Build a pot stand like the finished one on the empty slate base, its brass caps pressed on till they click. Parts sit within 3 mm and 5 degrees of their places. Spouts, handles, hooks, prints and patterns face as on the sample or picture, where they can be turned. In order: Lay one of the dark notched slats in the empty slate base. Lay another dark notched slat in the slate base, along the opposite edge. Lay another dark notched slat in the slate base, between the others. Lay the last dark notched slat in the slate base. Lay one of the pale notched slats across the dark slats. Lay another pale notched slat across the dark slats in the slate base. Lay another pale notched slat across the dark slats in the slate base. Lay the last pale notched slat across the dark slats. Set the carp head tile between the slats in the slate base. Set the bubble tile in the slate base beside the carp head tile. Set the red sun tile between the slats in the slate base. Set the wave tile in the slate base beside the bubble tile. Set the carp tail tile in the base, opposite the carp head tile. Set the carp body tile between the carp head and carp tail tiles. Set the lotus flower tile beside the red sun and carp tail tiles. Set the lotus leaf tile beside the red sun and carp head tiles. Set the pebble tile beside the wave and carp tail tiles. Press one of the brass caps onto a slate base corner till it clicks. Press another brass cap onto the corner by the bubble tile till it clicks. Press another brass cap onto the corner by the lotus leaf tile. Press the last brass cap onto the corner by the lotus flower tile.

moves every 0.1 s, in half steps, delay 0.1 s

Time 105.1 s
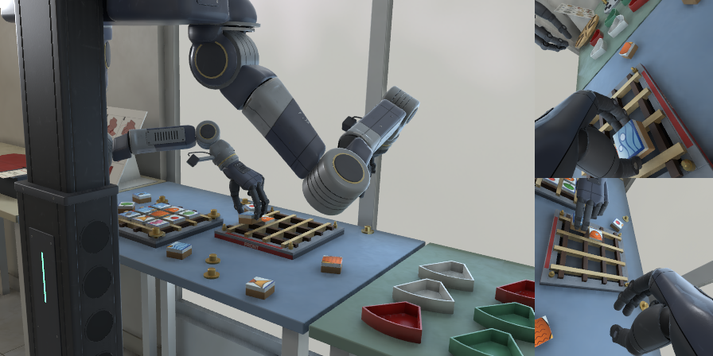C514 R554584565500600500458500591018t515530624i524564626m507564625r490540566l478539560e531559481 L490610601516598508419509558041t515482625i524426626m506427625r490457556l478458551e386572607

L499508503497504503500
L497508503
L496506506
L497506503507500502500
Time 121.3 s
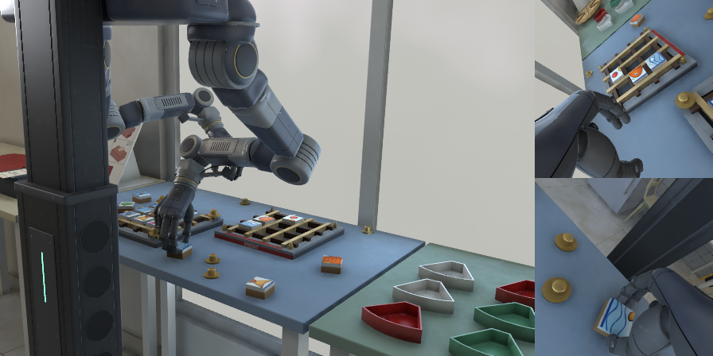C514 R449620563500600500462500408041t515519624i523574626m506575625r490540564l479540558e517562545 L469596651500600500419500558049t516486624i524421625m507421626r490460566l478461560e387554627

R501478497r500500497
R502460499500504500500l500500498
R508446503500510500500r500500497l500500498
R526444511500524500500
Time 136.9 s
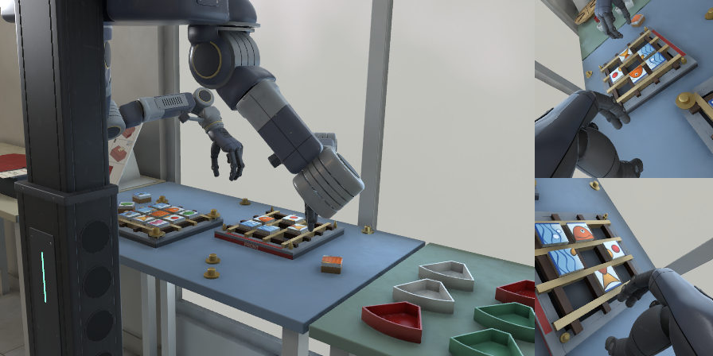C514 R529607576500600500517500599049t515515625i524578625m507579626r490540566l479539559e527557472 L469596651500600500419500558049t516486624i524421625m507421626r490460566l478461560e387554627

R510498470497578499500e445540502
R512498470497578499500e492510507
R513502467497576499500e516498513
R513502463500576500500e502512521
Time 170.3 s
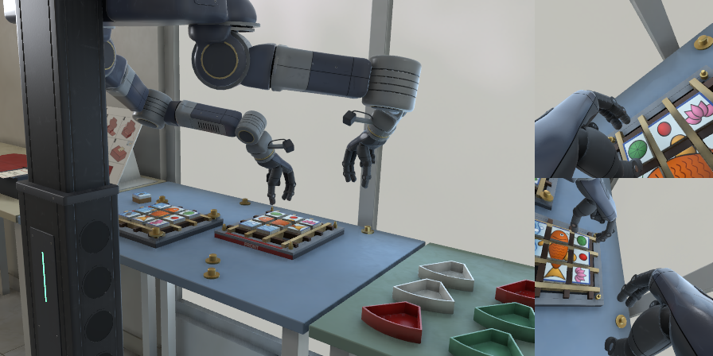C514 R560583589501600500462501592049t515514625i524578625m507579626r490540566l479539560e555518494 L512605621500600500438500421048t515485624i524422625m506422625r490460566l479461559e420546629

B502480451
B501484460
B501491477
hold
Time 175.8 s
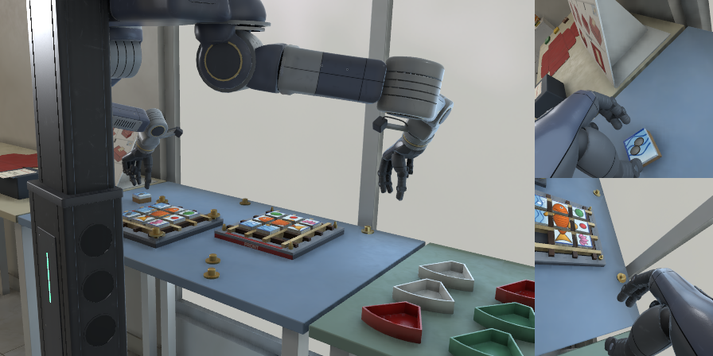C514 R575583566500600499475501597049t515514625i524578625m507579626r490540566l479539560e557518471 L399611680500600500568500427048t515485624i524422625m506422625r490460566l479461559e361548605

Le530562467
Le534560467
Le540558469
Le543554472
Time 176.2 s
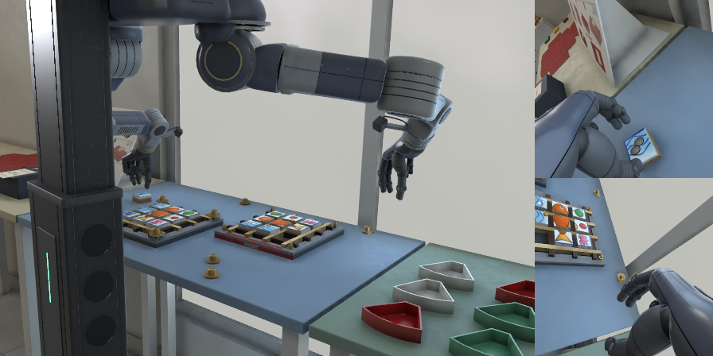C514 R575583565500600499475501597049t515514625i524578625m507579626r490540566l479539560e557518471 L399611680501600500568499427048t515485624i524422625m506422625r490460566l479461559e366558599

Le546548475
Le533530485
hold
hold
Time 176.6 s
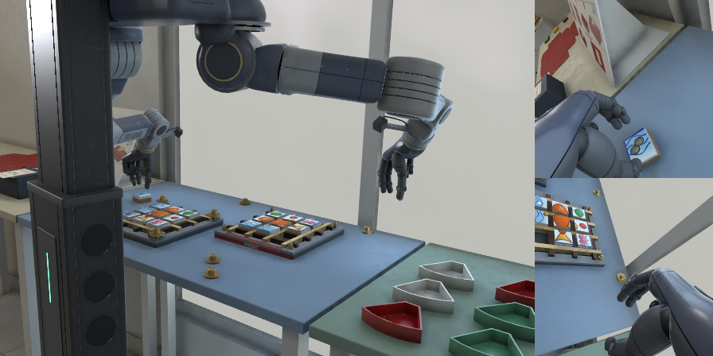C514 R575583565500600499475501597049t515514625i524578625m507579626r490540566l479539560e557518471 L399611680500600500568499427048t515485624i524422625m506422625r490460566l479461559e374568594

L498506494501498502500
L497514493
L498520494500498500500
L499522496
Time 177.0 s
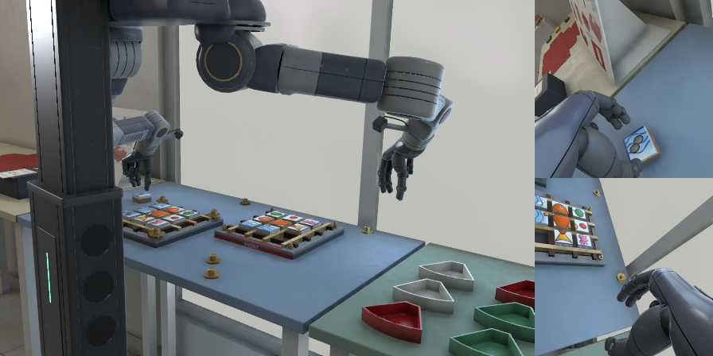C514 R575583565500600499475501597049t515514625i524578625m507579626r490540566l479539560e557518470 L399613679500600500569500428048t515485624i524422625m506422625r490460566l479461559e374569593

L499522496
L499520498
L499516498
L499512498
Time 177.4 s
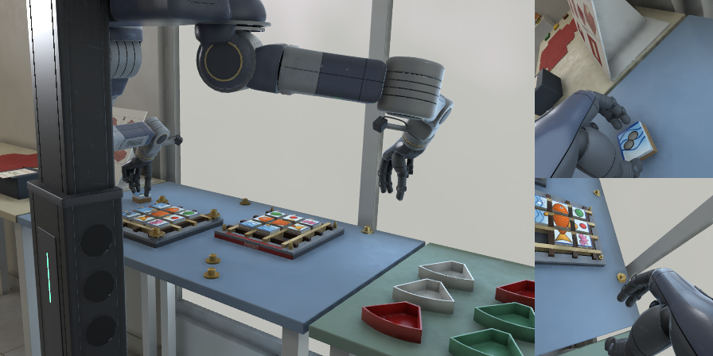C514 R575583565500600499475501597049t515514625i524578625m507579626r490540566l479539560e557518471 L399619679500600500569500428048t515485624i524422625m506422625r490460566l479461559e376570591

hold
hold
hold
Lt500495500i500505500m500505500
hold
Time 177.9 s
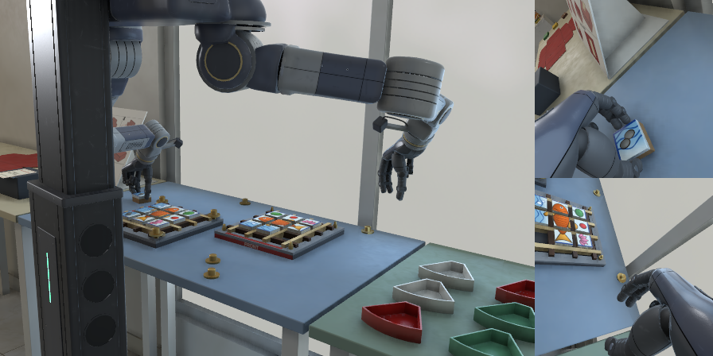C514 R575583565500600499475501597049t515514625i524578625m507579626r490540566l479539560e557518471 L399620679500600500569500428048t515485624i524422625m506422625r490460566l479461559e376570591

Lt500495500i500505500m500505500
Lt500499500i500501500m500501500
Lt500494499i500502499m500502499r500500499
Lt501490498i500503499m500503499r500500497l501500497
L499494498
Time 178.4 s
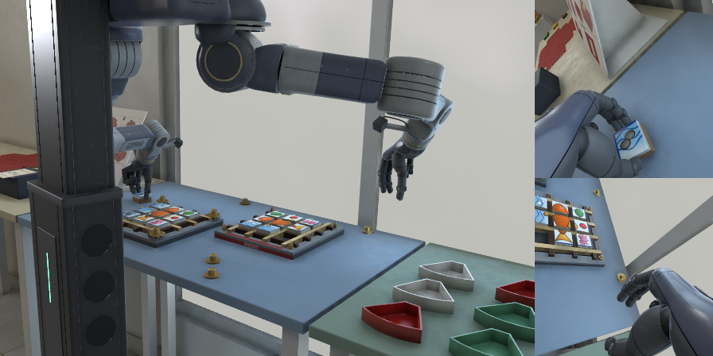C514 R575583565500600499475501597049t515514625i524578625m507579626r490540566l479539560e557518471 L399620679500600500569500428042t515482625i524426625m506425625r490460566l479461559e376570591

L499484498i499505500m500505499r500500497
L501466497t500492499r500500497l500500498
L504448494l500500498
L517440483500504500500i500505499r500500497l500499498e490490508
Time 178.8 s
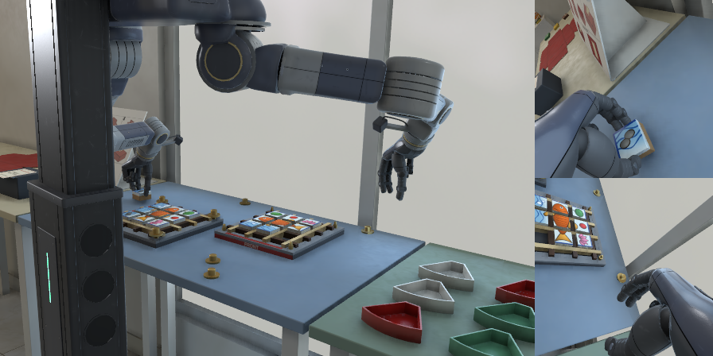C514 R575583566500600499475501597049t515514625i524578625m507579626r490540566l479539560e557518470 L399616678500600500569500428041t515481624i523425625m506425625r490460562l479461556e376570592

L535444469500506500500e493494505
L556460452500512500500r500499497l500499498e503506492
L576480436500522500500e511516479
L585492428500532500500e511516472
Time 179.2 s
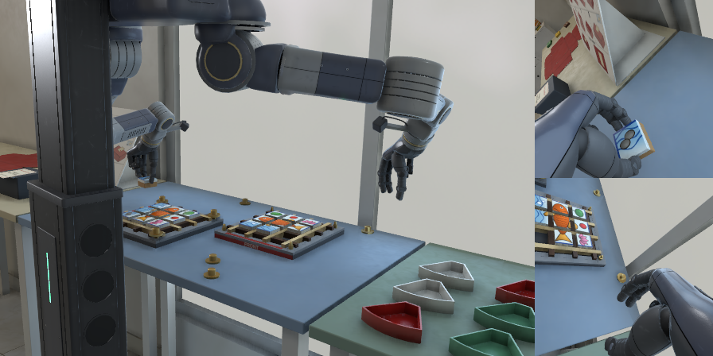C514 R575583566500600499475501597049t515514625i524578625m507579626r490540566l479539560e557518471 L409604670500600500563501423041t515482624i524426625m507426625r490459558l479460553e376571590

L587498427500538500500t501491499r500499498l500499498e506512472
L585500428500544500500e495502481
L584500430499552498500e469478510
L581500434497558499500r499499499e449450546
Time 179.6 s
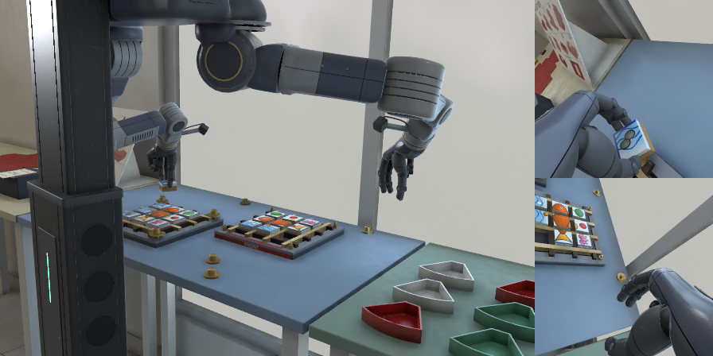C514 R575583565500600499475501597049t515514625i524578625m507579626r490540566l479539560e557518471 L429604654500600501536501407041t515482624i524426625m507426625r490458556l478459551e373570587

L578500435498562501500e456444556
L574500436499564498500e472456543
L571500440499566498500
L568498443500570500500
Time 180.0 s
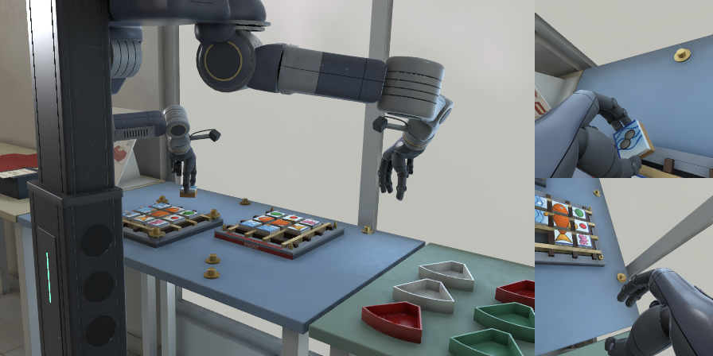C514 R575583565500600499475501597049t515514625i524578625m507579626r490540566l479539560e557518471 L444604641500600501496501400041t515482624i524426625m507426625r490458556l478459551e367562595

L567498446500572500500
L561500448497572499500
L560500451497572499500
L557498454499574498500
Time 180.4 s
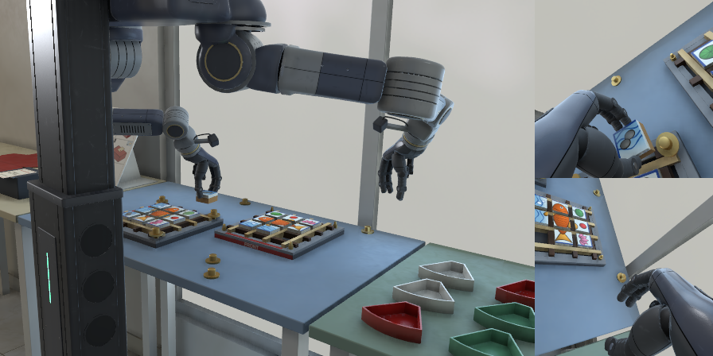C514 R575583565500600499475501597049t515514625i524578625m507579626r490540566l479539560e557518471 L459604629499600500444500417041t515482624i524426625m507426625r490458556l478459551e365554604

L555498455499574498500
L553498455500574500500e538430586
L552498458499574498500e555418590
L551500461499576498500e572406590
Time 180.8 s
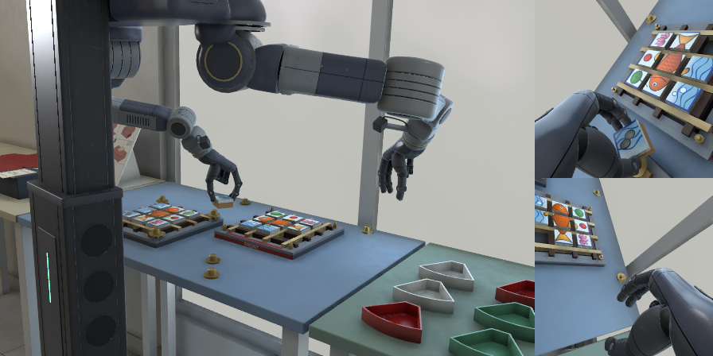C514 R575583565500600499475501597049t515514625i524578625m507579626r490540566l479539560e557518471 L473604617499600500405499468041t515482624i524426625m507426625r490458556l478459551e374537625

L549500461499576498500e597394587
L544498465499570498500e615386573
L538494472499558498500e612402548
L534494478501550497500e578456523
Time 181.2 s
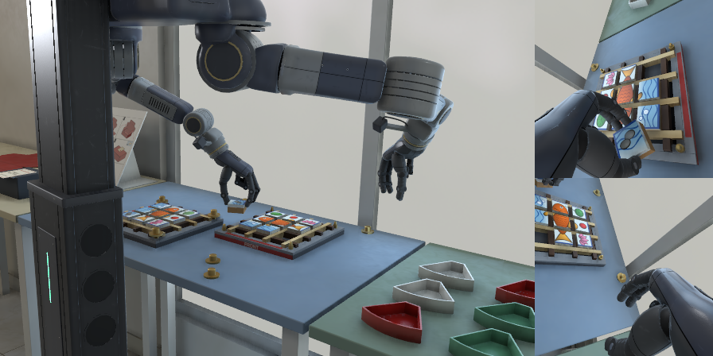C514 R575583566500600499475501597049t515514625i524578625m507579626r490540566l479539560e557518470 L482605609499600500402499517041t515482624i524426625m507426625r490458556l478459551e390520638

L534498476502552499500e538532504
L536498471499560498500e528574495
L536498466497568497500
L538498466495574498500
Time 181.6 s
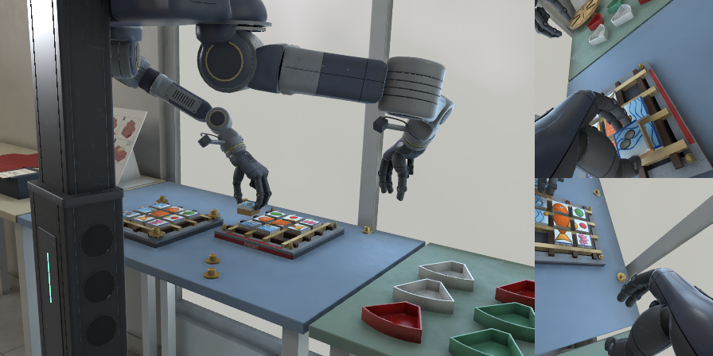C514 R575583565500600499475501597049t515514625i524578625m507579626r490540566l479539560e557518470 L491604603500600500421500561041t515482624i524426625m507426625r490458556l478459551e405525640

L541498467495576498500e589542491
L541498467494576496500e598530487
L539500468493576494500e604522480
L536500466493576492500e609516472
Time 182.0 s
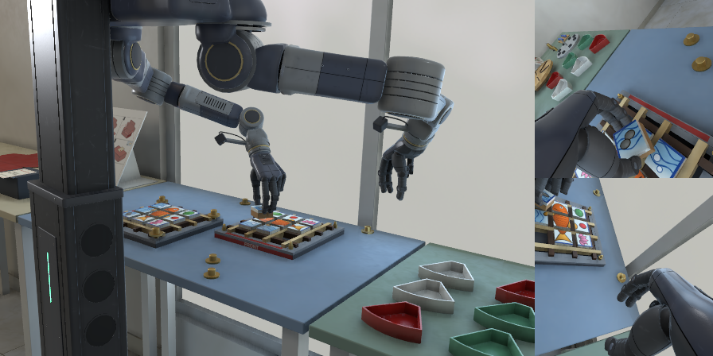C514 R576583565500600499475501597049t515514625i524578625m507579626r490540566l479539560e557518470 L500604596500600496461504592041t515482624i524426625m507426625r490458556l478459551e420532638

L535500469493578492500e612510462
L533504470493578492500e612506452
L532506472494574491500e609498444
L529510476496566489500e595498441
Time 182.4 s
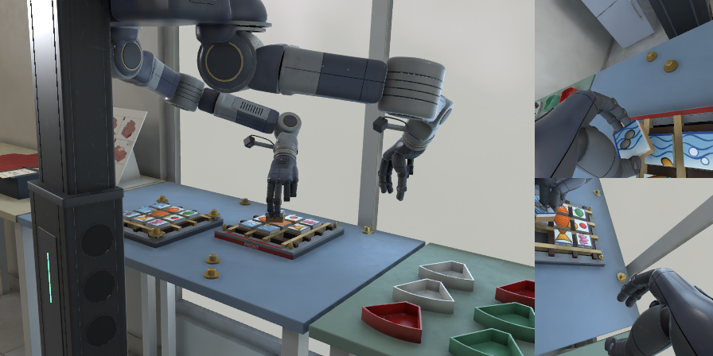C514 R576583565500600499475501597049t515514625i524578625m507579626r490540566l479539560e557518470 L509605588501599488527511596041t515482624i524426625m507426625r490458556l478459551e450534627

L524516480496552491500e574502443
L512520487498532494500
L502518495499516496500
L498510501
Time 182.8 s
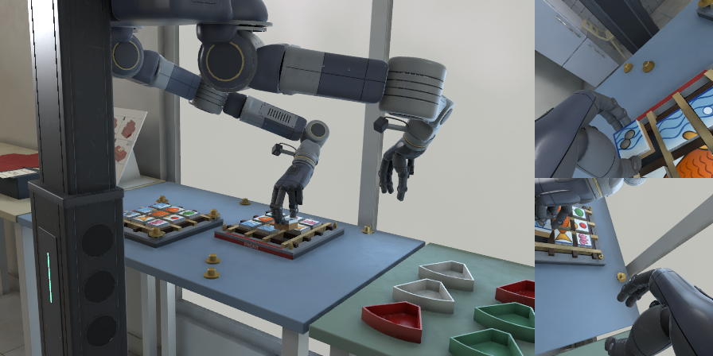C514 R576584565500600499475501597049t515514625i524578625m507579626r490540566l479539560e557518470 L514608584502599485556512582041t515482624i524426625m507426625r490458556l478459551e460534619

L496502501
hold
hold
hold
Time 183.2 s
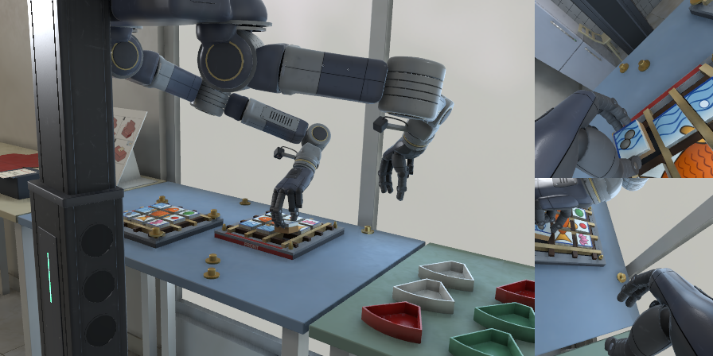C514 R576584565500600499475501597049t515514625i524578625m507579626r490540566l479539560e557518470 L514610584502599484558511580041t515482624i524426625m507426625r490458556l478459551e461535618

hold
L496498501
L494498502
hold
hold
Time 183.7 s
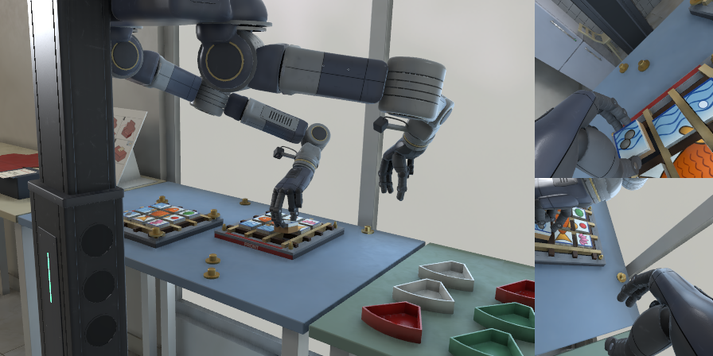C514 R576584565500600499475501597049t515514625i524578625m507579626r490540566l479539560e557518470 L514610585502599484558511580041t515482624i524426625m507426625r490458556l478459551e461535618

hold
L497502499
L499504498
L499506498497500499500
L497508499
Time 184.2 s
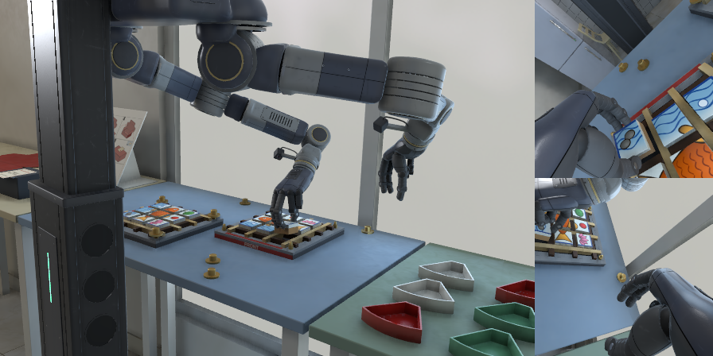C514 R576584565500600499475501597049t515514625i524578625m507579626r490540566l479539560e557518470 L514610584503599484558511580041t515482624i524426625m507426625r490458556l478459551e461535617

L495508504
L495508509502500499500
L495506504508500499500
L497504497513500501500
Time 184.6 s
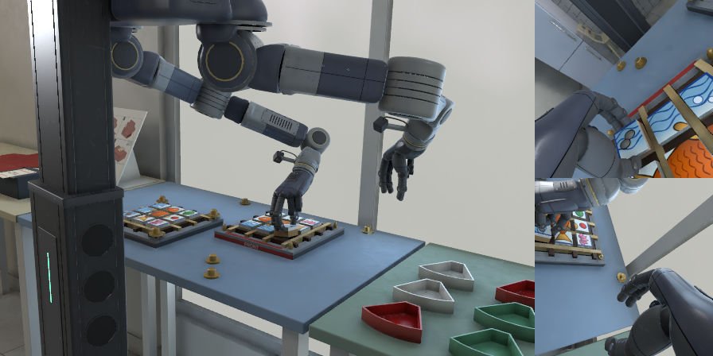C514 R576584565500600499475501597049t515514625i524578625m507579626r490540566l479539560e557518470 L514613585503599486558510581041t515482624i524426625m507426625r490458556l478459551e461536617

L500506494516500502500
L499508492516500502500
L497508493513500501500
L498506494509500501500
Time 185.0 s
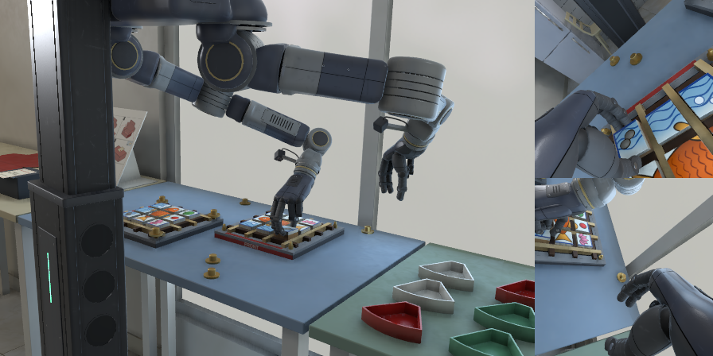C514 R576584565500600499475501597049t515514625i524578625m507579626r490540566l479539560e557518470 L514615584501600497558502581041t515482624i524426625m507426625r490458556l478459551e463535616

L497502497504500500500
hold
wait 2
Lt501496500i500502500m500502500
L497496499t501500500i500501500m500501500
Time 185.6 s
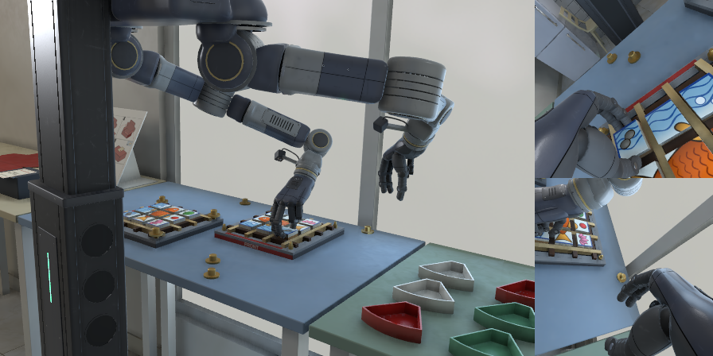C514 R576584565500600499475501597049t515514625i524578625m507579626r490540566l479539560e557518470 L514615584501600499558500581041t515482624i524426625m507426625r490458556l478459551e463535615

L497488499500502500500t500501500i500498500m500498500
L497478499t500502500i500497500m500497500
L497460499t499503500i500496500m500496500e503474512
L496446500503500501500r500501501l500501501
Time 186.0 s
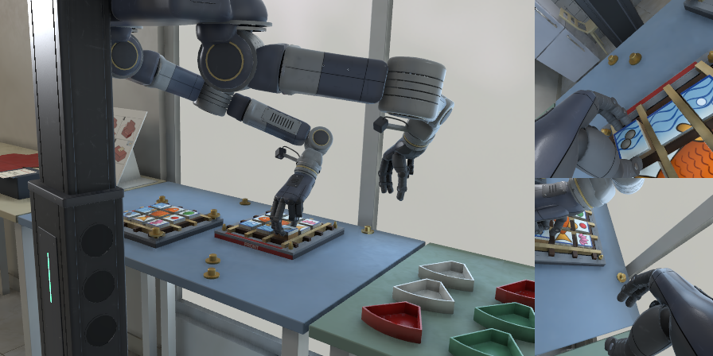C514 R576584565500600499475501597049t515514625i524578625m507579626r490540566l479539560e557518470 L514612584501600499559500581045t516484625i524423625m507423625r490458556l478459551e463532617

L496452500t500501500r500503503l501502503
L497464499r500502506l501502505
L498482501
L496494501r500500503
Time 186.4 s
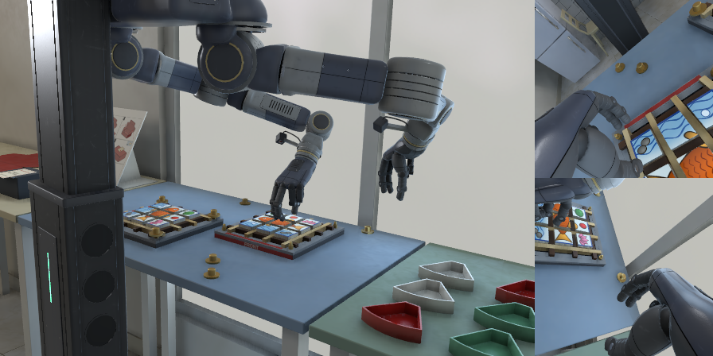C514 R576583565500600499475501597049t515514625i524578625m507579626r490540566l479539560e557518470 L514603584500600501559499581049t515485625i524421625m507421625r490460559l479461554e463528619

Lr500500502l500500502
Lr500500502
Lr500500502l500500502
Lt500503500i499496501m499504498r500500502
Lt500511501i497487501m498521487
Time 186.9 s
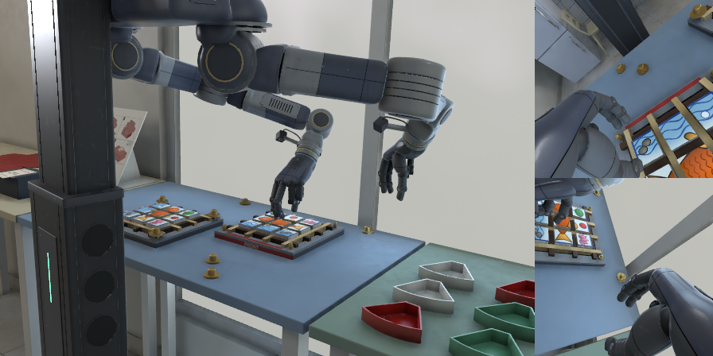C514 R576584565500600499475501597049t515514625i524578625m507579626r490540566l479539560e557518470 L514602584500600500559500581049t515485625i524421625m507421625r490460564l478461558e463528620

Lt500520500i495482500m499533468r500500502l500500501
Lt500522498i494479498m500527459
Lt500516497i494486497m501513468l501500501
Lt500508498m501501484
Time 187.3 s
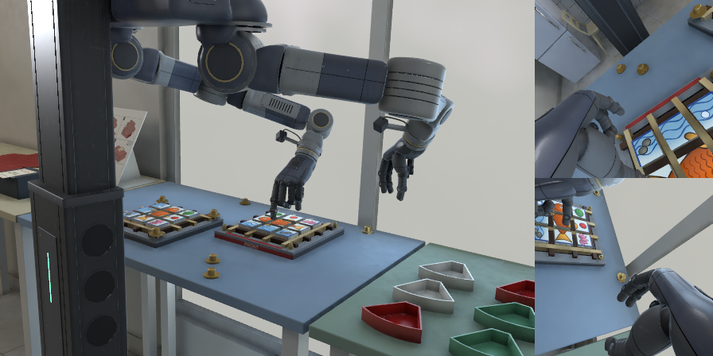C514 R576584565500600499475501597049t515514625i524578625m507579626r490540566l479539560e557518470 L514602584500600500559500581065t515507624i518398625m505455587r490460566l478461559e463528619

L497498499m501501492
hold
Lm500501497
Lt500494502i500505502
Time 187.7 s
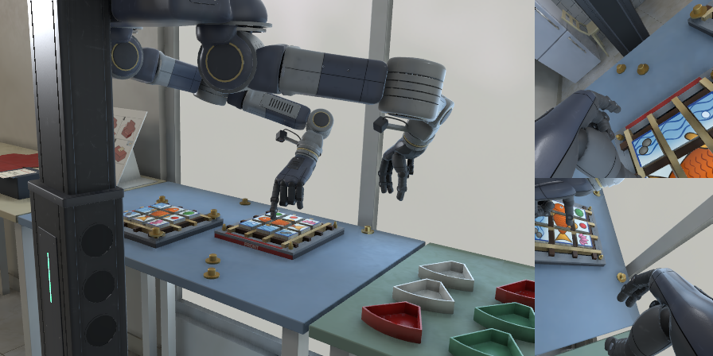C514 R576584565500600499475501597049t515514625i524578625m507579626r490540566l479539560e557518470 L514602584500600500559500581071t515512623i515395624m506457575r490460566l479461559e463528619

L491500495500498500500t500484502i500517502
L486500486t500484501
L477502475500496500500i500511500
L466502464500492500500t500491499i500509499e478506515
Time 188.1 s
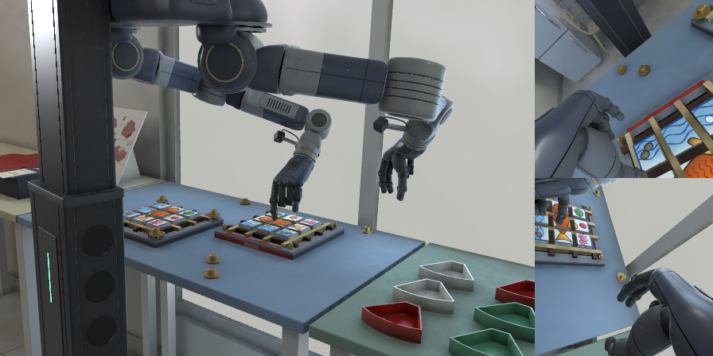C514 R576584565500600499475501597049t515514625i524578625m507579626r490540566l479539560e557518470 L512603582500600501558500581048t515497625i515411626m506457574r490460566l479461559e462529620

L451504446499488498500t500487500i500510500e470504523
L438506430497486499500t500487500i500511500e466508524
L431506422498484501500t500489500i500512500e467514520
L429506418500482500500t500491500i500512500e472514515
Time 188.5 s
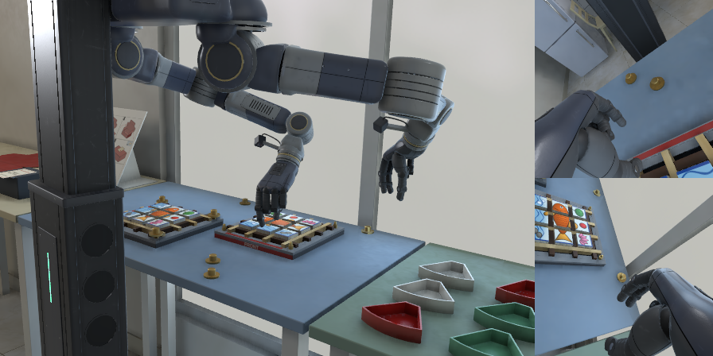C514 R575584565500600499475501597049t515514625i524578625m507579626r490540566l479539560e557518470 L501604568500600500550500587028t515483624i515423626m506457574r490460566l479461559e456530625

L428506416500482500500t500492500i500506500e477512511
L428506416498484501500t500501500e483512507
L429508418498484501500t500496499i500507498m500500499r500500499l500500499e489516500
L429512418498482501500t499500500i500501500m500499500r500499500l500500501e496516495
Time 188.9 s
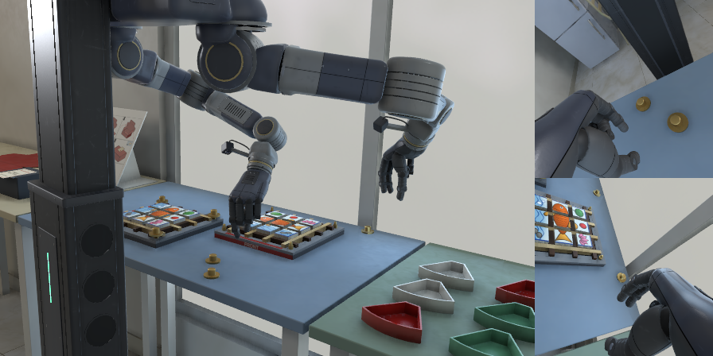C514 R576583565500600499475501597049t515514625i524578625m507579626r490540566l479539560e557518470 L486606550500600500538500592018t515477624i515431626m506457574r490460566l479461559e451532627

L437516428498484501500t500495499i500504499r500500499l500500499e503514492
L449522441499488498500t501492499i501507499m500500497r500500497l500500498
L466524462499492498500t500501500i500499500m500500501r500500501l501500500
L483522483t500498500i500502500m500501500r500500501
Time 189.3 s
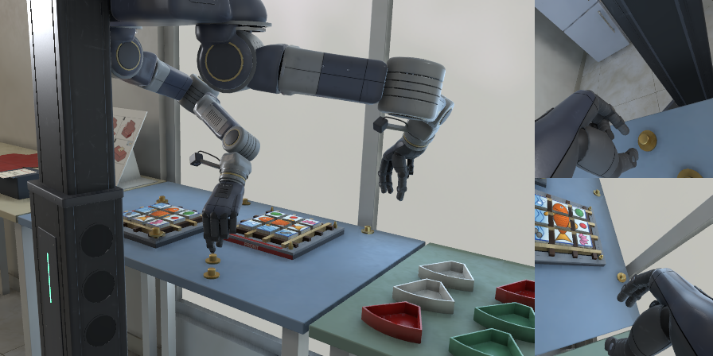C514 R576584565500600499475501597049t515514625i524578625m507579626r490540566l479539560e557518470 L473610535500600500528500596008t516471623i516438624m506456572r490460564l479461558e451536625

L494514496t499502501i499495501m500500502l500500502
L496506501
hold
Lt500501500
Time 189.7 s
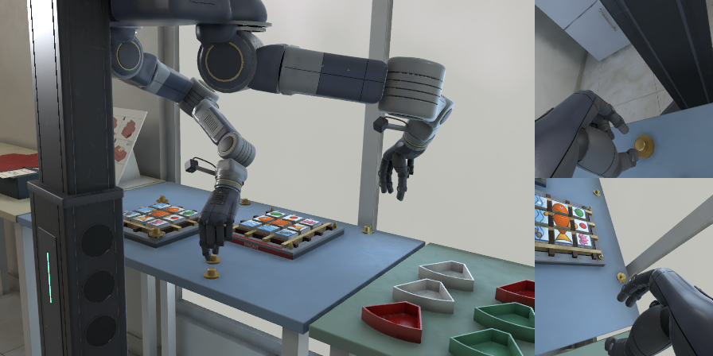C514 R576584565500600499475501597049t515514625i524578625m507579626r490540566l479539560e557518470 L472613534500600500527500596012t515473624i515434625m506456574r490460566l479461560e451538624

hold
L499506498
L499514498501500502500
L499520498
L497526499
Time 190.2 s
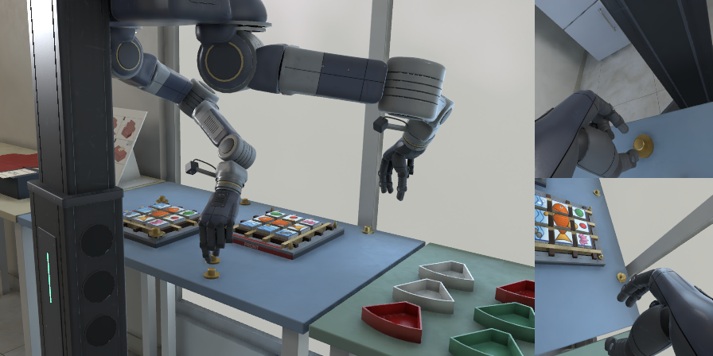C514 R576583565500600499475501597049t515514625i524578625m507579626r490540566l479539560e557518470 L472614534500600500527500596013t515473624i515433625m506456574r490460566l478461560e451539624

L497528499
L496526500e502508493
L496520500e502504495
L498514501e499508496
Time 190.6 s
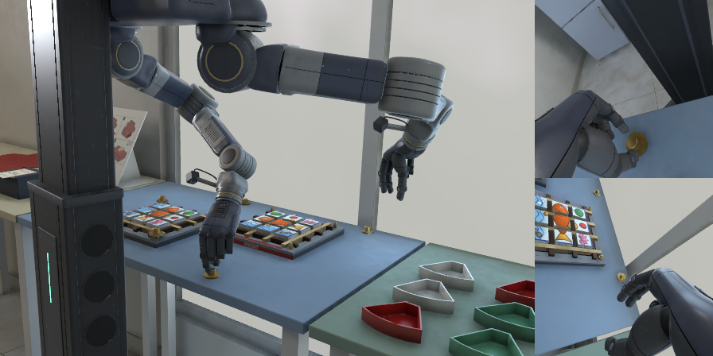C514 R576583565500600499475501597049t515514625i524578625m507579626r490540566l479539560e557518470 L472620534499600500527500596013t515473624i515433625m506456574r490460566l478461560e451542622

hold
L498502501
hold
hold
Lt500497500i500502500
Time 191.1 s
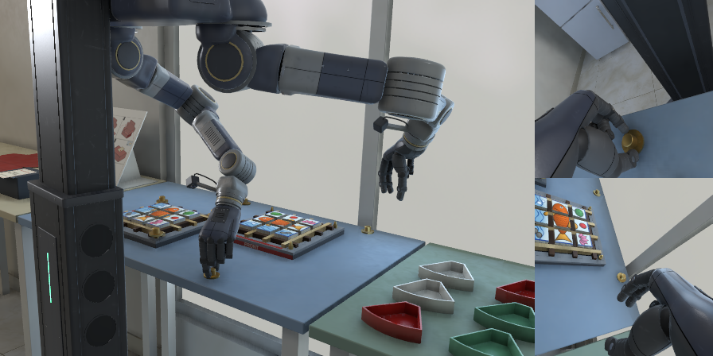C514 R576583565500600499475501597049t515514625i524578625m507579626r490540566l479539560e557518470 L472622534499600500527500596013t515473624i515433625m506456574r490460566l478461560e451543622

Lt500495500i500505500
hold
Lt500496500i500505500
Lt500496500
Lt501497499i501504499l500500499
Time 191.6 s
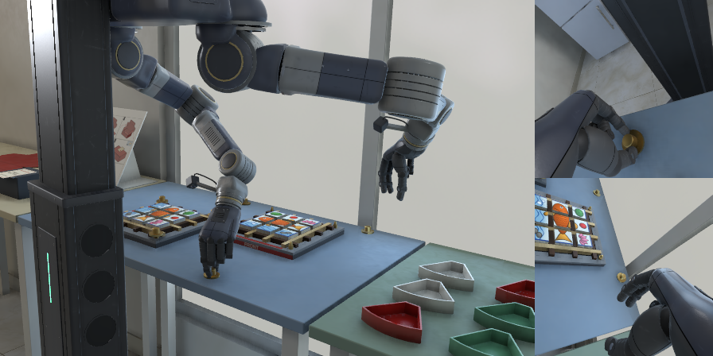C514 R576583565500600499475501597049t515514625i524578625m507579626r490540566l479539560e557518470 L472622534499600500527500596007t515469625i515438626m506456574r490460566l478461560e451543622

Lt501492497i502509497m500500497r500500498l501500498
Lt501488496i502513496r500500497l501500497
Lm500500497r500500497
L497492499t501487496m500500497r500500497l501500497
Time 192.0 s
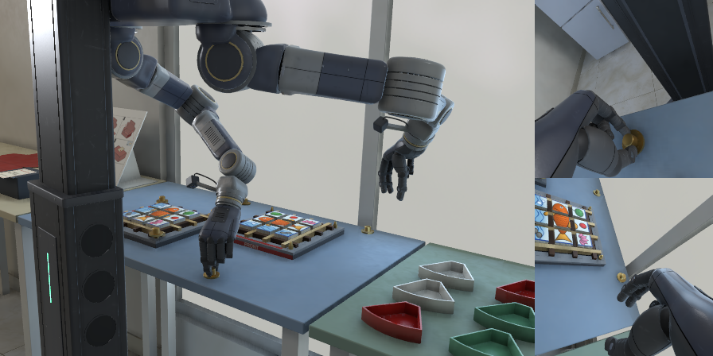C514 R576584565500600499475501597049t515514625i524578625m507579626r490540566l479539560e557518470 L473622534499600500527500596005t515468624i516440625m506456572r490460564l479461557e451543622

L498482501m500500497r500500497
L501466502m500500497r500500497l501499498
L504450505500498500500i502511496m500500497r500500497l500500498
L523444519500492500500e497468519
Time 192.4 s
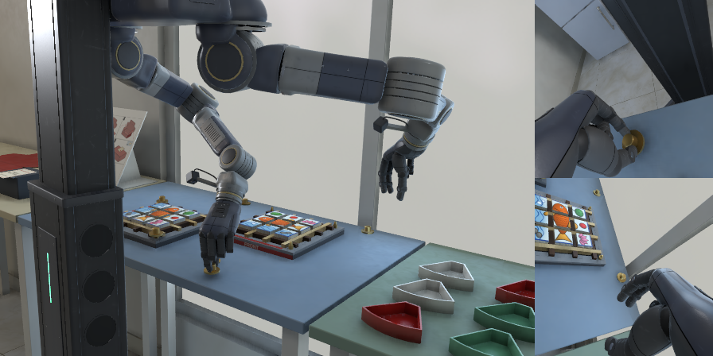C514 R576584565500600499475501597049t515514625i524578625m507579626r490540566l479539560e557518470 L473618534499600500527500596005t515468624i516440625m507456569r490460561l479461555e451541623

L544448534502484499500m500500497r500499497l500500498e490466523
L562462549500478500500e483476522
L577478560500474500500m500500497l500499499e479486519
L584490566499470498500e483496511
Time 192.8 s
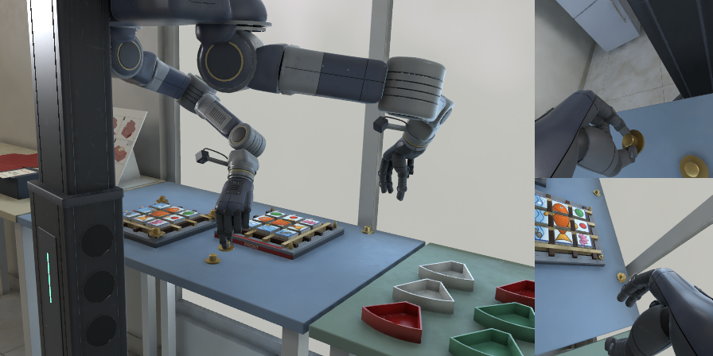C514 R576584565500600499475501597049t515514625i524578625m507579626r490540566l479539560e557518470 L482607541500600500517500599005t515468624i516440625m507456565r490459557l479460552e449534627

L585496568499470498500m500499498r499499499l500499499e488500507
L587500567500470500500e496502501
L584502566502470499500e505504496
L575508559502474499500r500498499l500499499e508506493
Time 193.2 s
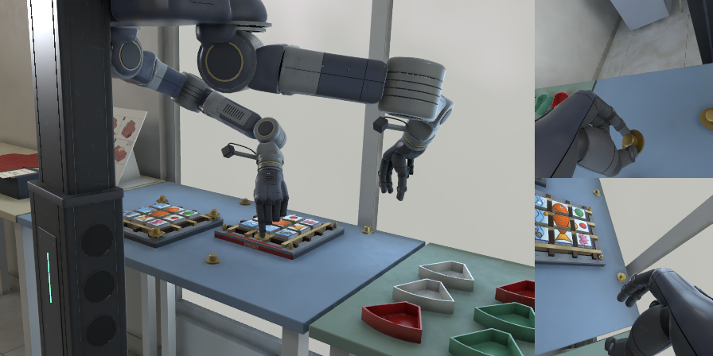C514 R576584565500600499475501597049t515514625i524578625m507579626r490540566l479539560e557518470 L502606556500600499493501600005t515468624i516440625m507455563r490459556l478459551e447534629

L562514549500478500500e511510489
L538520532499486498500e509512490
L516520513501494497500
L503514503
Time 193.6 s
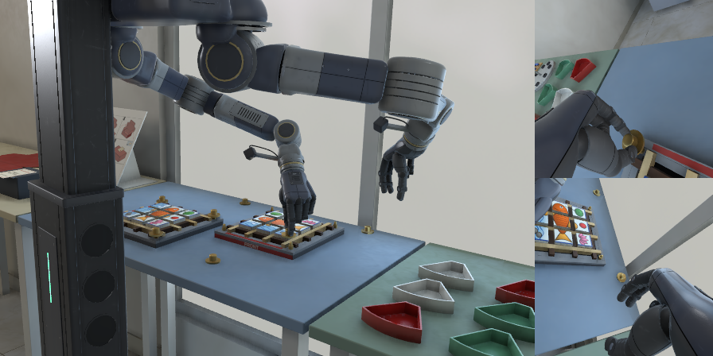C514 R576584565500600499475501597049t515514625i524578625m507579626r490540566l479539560e557518470 L516609567499600499477501597005t515468624i516440625m507455563r490457556l478458551e448536627

L498504501
hold
hold
L498500501496498501500
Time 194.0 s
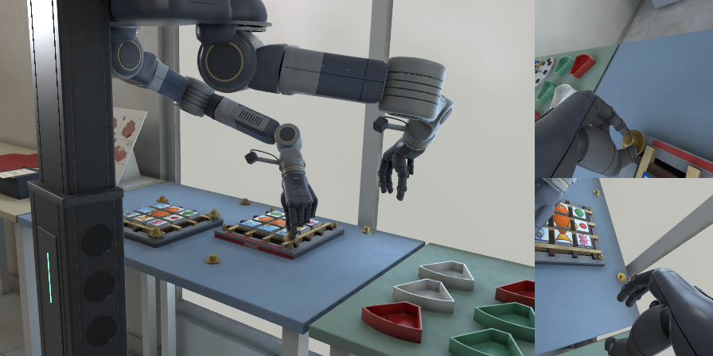C514 R576583565500600499475501597049t515514625i524578625m507579626r490540566l479539560e557518470 L517611567500600500476500597005t515468624i516440625m507455563r490457556l478458551e449537627

L501502502493498505500
L500504500495500504500
L497506499496502501500
L498504501498500501500
